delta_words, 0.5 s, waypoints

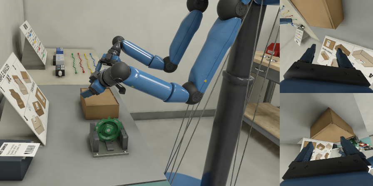R -158 426 1365, -26 72 -65, 93 1 -37, 90. L -186 394 1057, -61 54 57, -32 49 -81, 68. Base. Camera 567, 3 35 94, 100 -9 0

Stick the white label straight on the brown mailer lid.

R left 33 near 3 tipaway 2 ccw 21 tipleft 1 L left 20 up 13 near 104 tipaway 18 ccw 29 tipright 6 close 19 B500500500
